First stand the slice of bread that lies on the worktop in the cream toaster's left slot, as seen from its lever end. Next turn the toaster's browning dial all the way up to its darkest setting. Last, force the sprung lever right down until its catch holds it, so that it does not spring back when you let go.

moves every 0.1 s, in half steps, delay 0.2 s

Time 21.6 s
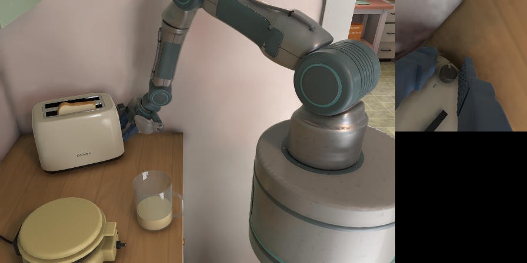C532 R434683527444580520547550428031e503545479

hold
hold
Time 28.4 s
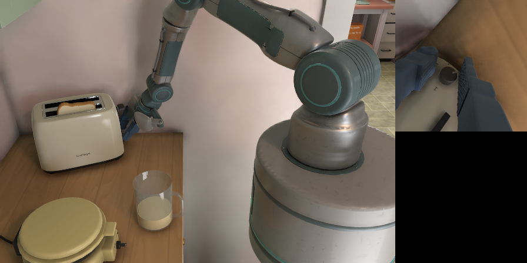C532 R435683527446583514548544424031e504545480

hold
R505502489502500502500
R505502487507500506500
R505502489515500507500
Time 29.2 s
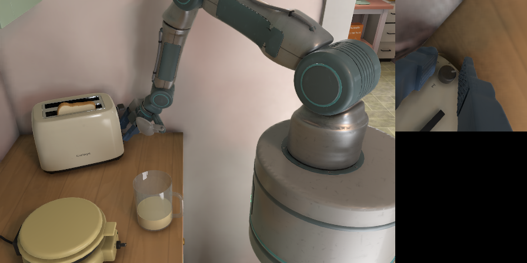C532 R435683527441577524545556431031e503546479

R501500504540500515500
R499500504540500515500
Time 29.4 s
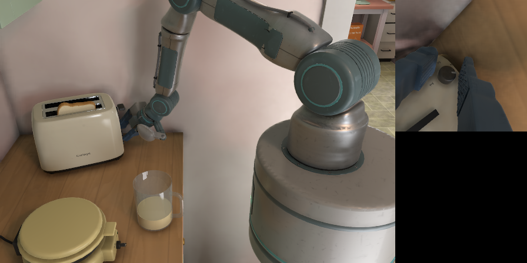C532 R435683528438571534542566438031e501547478

R499498504540502515500
R499500504538502513500
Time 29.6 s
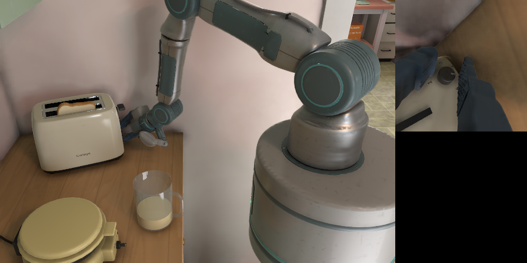C532 R435683528434562542539576448031e500550478

R498496502530500511500
R498496500522500509485
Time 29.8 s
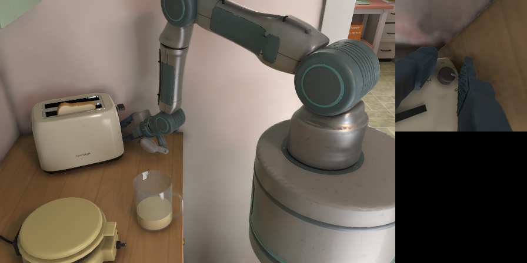C532 R434683529432553550534584458031e498555477

R500496500513500505500
hold
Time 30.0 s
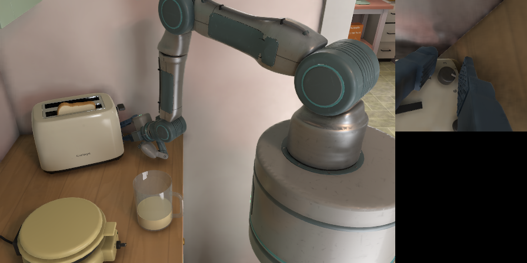C532 R434683529430545555532589467031e496559477

R500500498500500500500
R501502496496500499500
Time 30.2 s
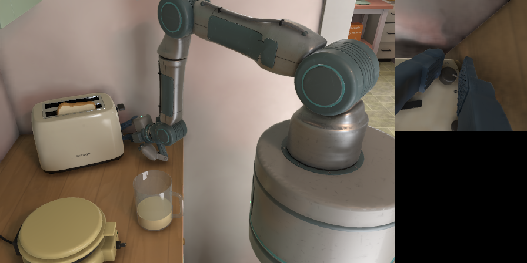C532 R434682530429542557530591471022e495561477

R503502495489500495500
R504504493479500493493
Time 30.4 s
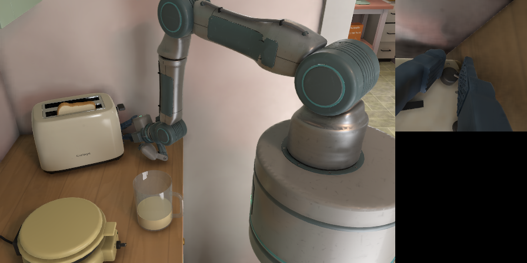C532 R434682530429542557530591470021e495561476

R502504490470500489500
R502504490462500487504
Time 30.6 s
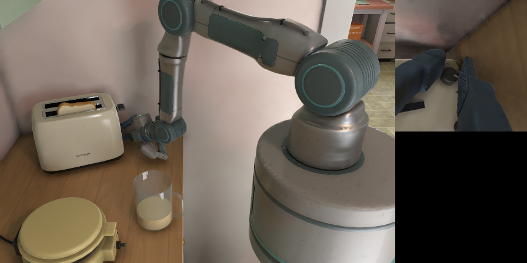C532 R434682530430546555532589466021e496560477

R503504488460500485500
R503504488460500485500
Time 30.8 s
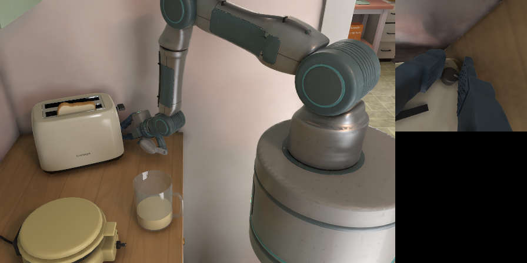C532 R434682529432555549535583457021e497556477

R501504488462500485500
R502504484462498485500
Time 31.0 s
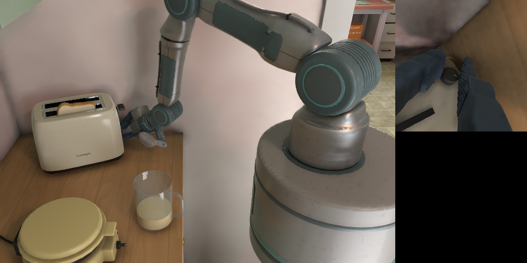C532 R434682529435564541539574445021e499551477

R502504482466498486500
R503504480470498487500
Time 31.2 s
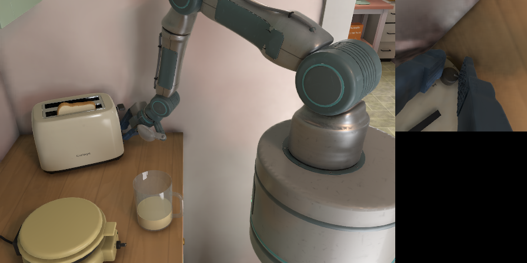C532 R434683528439573531542563435021e501548478

R504504481476498488500
R504504481478498491500
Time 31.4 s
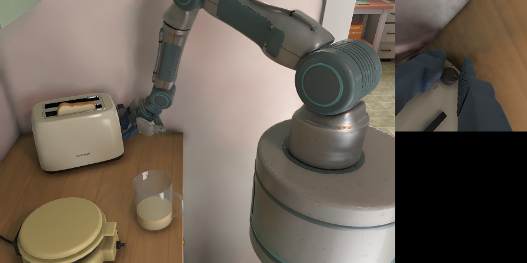C532 R435683528442579522545553428021e503546479

R504504482483498492500
R504504484491498496500
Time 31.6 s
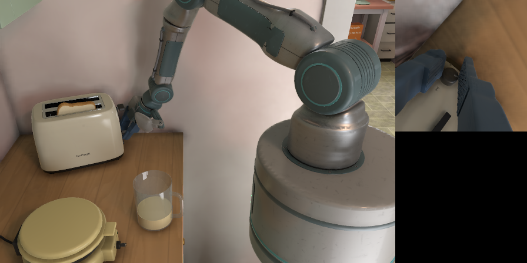C532 R435682528445582515547545424021e504545480

R502504484495498497510
R502506484
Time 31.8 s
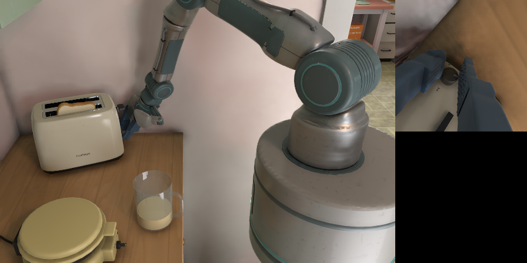C532 R435682528448584511548540422021e504545480

hold
hold
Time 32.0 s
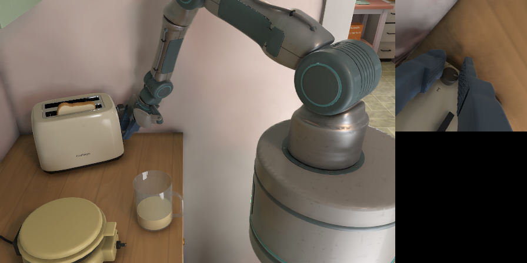C532 R435682528448585510549539422021e504545480

hold
hold
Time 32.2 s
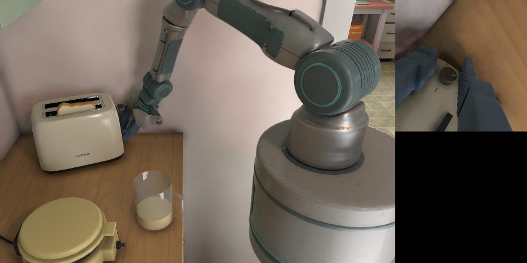C532 R435683527449585510549538422031e504546480

hold
hold
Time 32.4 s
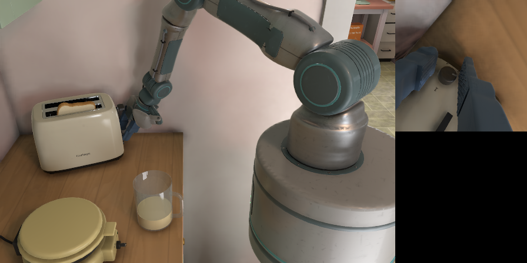C532 R435683527449585509549538422031e504546480

hold
R510490490500502502500
R517478489501504504500
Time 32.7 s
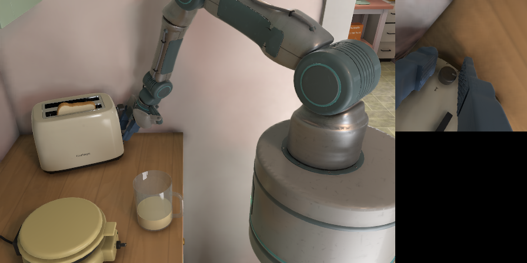C532 R435683527448585509549538422031e504546480

R527456488501510504500
R534440485501512504496
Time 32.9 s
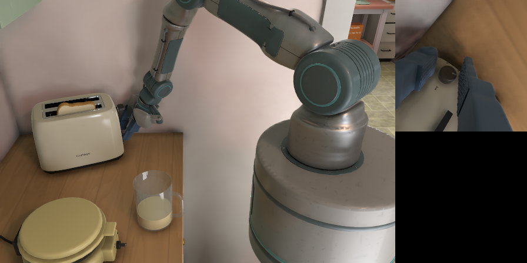C532 R435682527448585509548538421031e504545480

R534424487501514506500
R532418487501516506487
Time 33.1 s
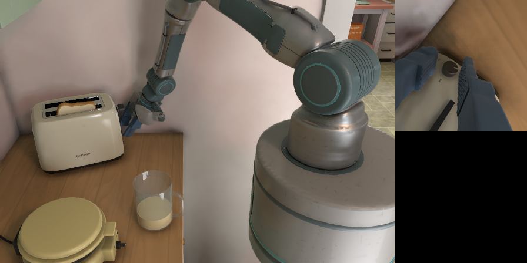C532 R438677526447584512545539420031e506541480

R525416489501514504500
R517414488501510504490
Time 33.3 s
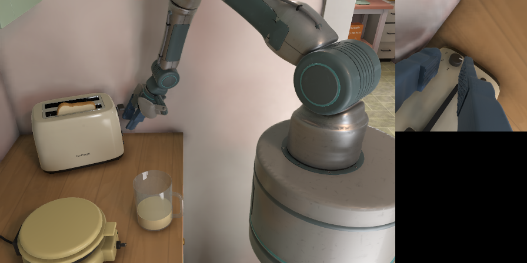C532 R441669526446583515540540418023e508533478

R509416488502506502500
R501420486
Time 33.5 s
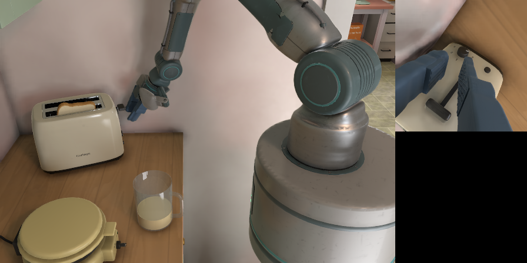C532 R443660526446582518535541416014e511525475

R485438484
R473464482
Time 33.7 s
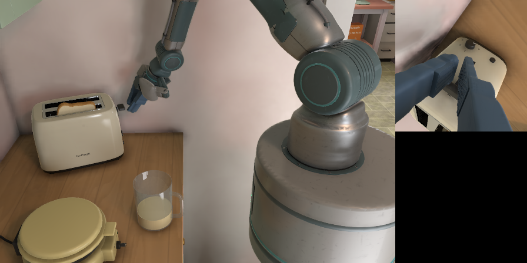C532 R444651526446582519533542416006e514518472

R472500481
R479528483500500500504
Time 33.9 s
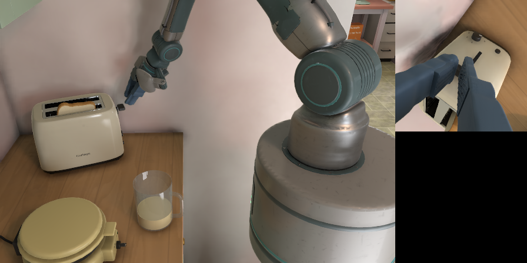C532 R442645525446582519533542416006e516513469

R491546488500500500504
R500550492500500502504
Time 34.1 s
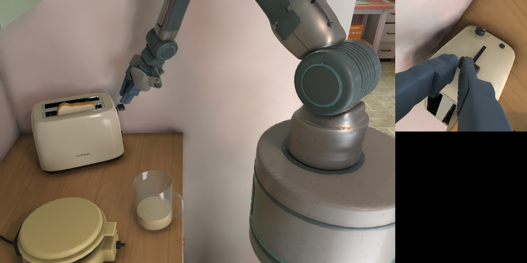C532 R438645524446582519534542415006e515513467

R504556491500500502497
R504558491
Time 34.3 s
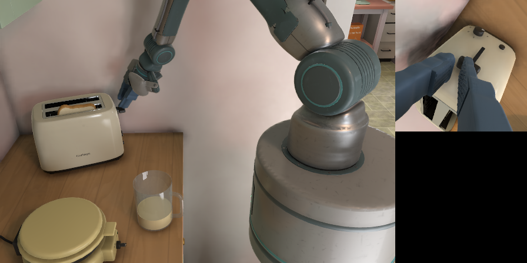C532 R437649523446582519534541415010e512516468

R504558491
R504554491
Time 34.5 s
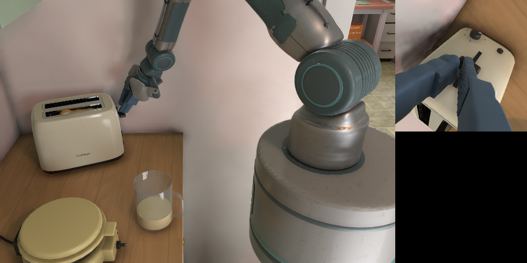C532 R437654523446582519533541415005e511519470

R504550491
R504544491
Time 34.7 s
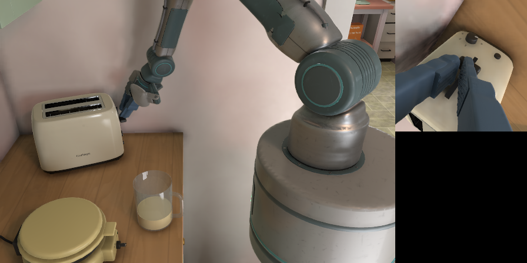C532 R437658523446582519533541415005e509523471

R504532491
R504518491
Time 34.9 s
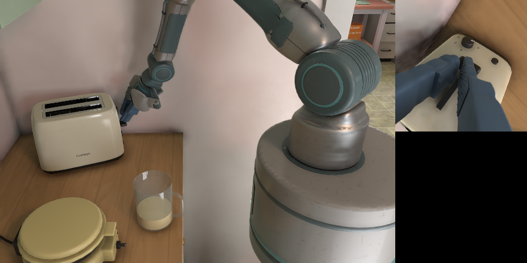C532 R437662523446582518533541415005e508526473

hold
hold
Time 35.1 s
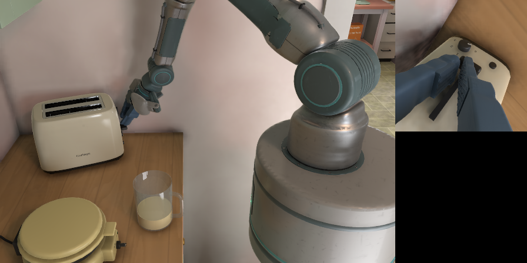C532 R437665523446582518533541415005e507528473

hold
R510500490
R517488488
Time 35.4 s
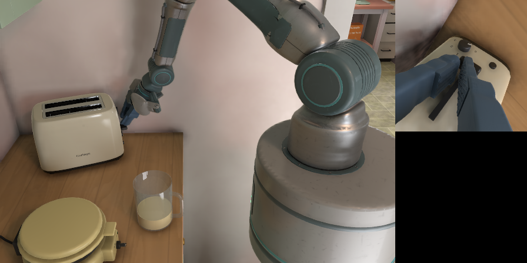C532 R437665523446582518533541415005e507529474

R531470482
R543452475502500502540
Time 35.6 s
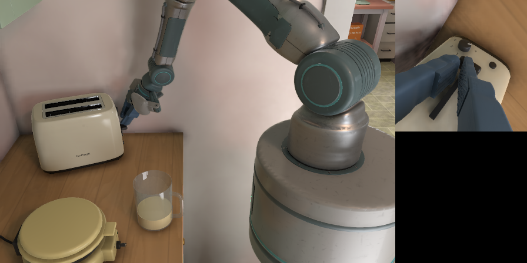C532 R437664523446582518534541415005e507528473

R555446465502500502540
R563450459500500500540
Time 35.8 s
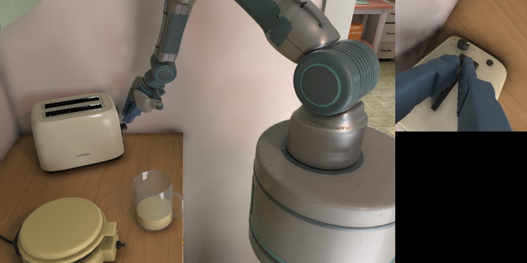C532 R440661523446582518533541415005e509525473

R563460457500500500540
R559468458500500500540
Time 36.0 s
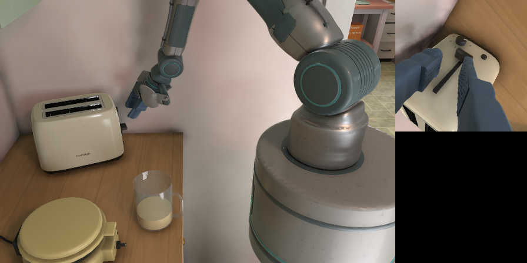C532 R446655520445581519533542415039e513519471

R547480464500500500530
R531488472
